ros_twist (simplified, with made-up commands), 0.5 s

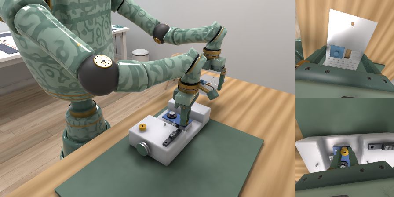R 496 -85 81, 0 0 -100, -17 -99 0, 22. L 543 159 118, 0 -1 -100, 94 -34 0, 106. Base. Camera 561 -682 513, -28 82 -51, 95 32 0

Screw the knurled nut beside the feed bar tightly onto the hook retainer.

right_twist: {linear: {x: -0.001, y: 0.000, z: 0.000}, angular: {x: 0.00, y: 0.00, z: -2.06}}
right_gripper: {position: 0.011}
left_twist: {linear: {x: 0.000, y: 0.000, z: 0.000}, angular: {x: 0.00, y: 0.00, z: 0.00}}
left_gripper: {position: 0.095}
cmd_vel: {linear: {x: 0.000, y: 0.000}, angular: {z: 0.000}}
